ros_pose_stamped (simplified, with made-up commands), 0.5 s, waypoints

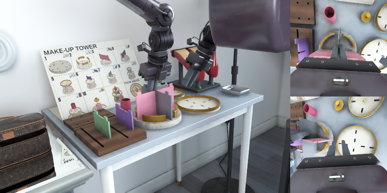R 437 -71 106, 28 38 -88, 23 -92 -32, 20. L 450 93 99, 33 3 -94, 9 -100 -1, 4. Base. Camera -330 567 389, 82 -47 -32, -51 -86 -6
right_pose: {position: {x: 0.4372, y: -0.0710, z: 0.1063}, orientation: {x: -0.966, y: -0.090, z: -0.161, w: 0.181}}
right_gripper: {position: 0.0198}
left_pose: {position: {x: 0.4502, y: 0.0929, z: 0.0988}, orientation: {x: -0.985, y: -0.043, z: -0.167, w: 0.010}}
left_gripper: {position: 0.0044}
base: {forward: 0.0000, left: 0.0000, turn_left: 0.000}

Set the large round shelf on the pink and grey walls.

right_pose: {position: {x: 0.4373, y: -0.0710, z: 0.1064}, orientation: {x: -0.966, y: -0.090, z: -0.161, w: 0.181}}
left_pose: {position: {x: 0.4503, y: 0.0929, z: 0.0992}, orientation: {x: -0.985, y: -0.043, z: -0.166, w: 0.010}}
left_gripper: {position: 0.0284}
base: {forward: 0.0000, left: -0.0001, turn_left: 0.000}
